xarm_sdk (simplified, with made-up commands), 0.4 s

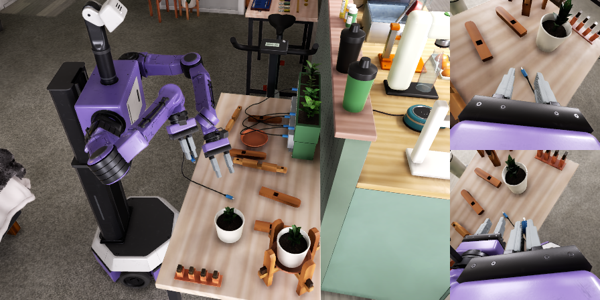R 381 -290 204, 30 -49 -82, -86 -52 0, 11. L 499 -270 98, 33 -65 -68, -89 -45 0, 42. Base. Camera 519 -1217 1086, -2 73 -68, 100 1 -1
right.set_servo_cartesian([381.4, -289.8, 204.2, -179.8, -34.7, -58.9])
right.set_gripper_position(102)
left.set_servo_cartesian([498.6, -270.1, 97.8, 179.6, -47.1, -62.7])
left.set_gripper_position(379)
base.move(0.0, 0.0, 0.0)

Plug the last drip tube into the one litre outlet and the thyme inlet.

right.set_servo_cartesian([329.2, -260.0, 253.4, -179.9, -34.7, -58.8])
right.set_gripper_position(0)
left.set_servo_cartesian([500.1, -286.2, 89.7, 180.1, -46.4, -58.5])
base.move(-0.1, 0.0, 0.0)
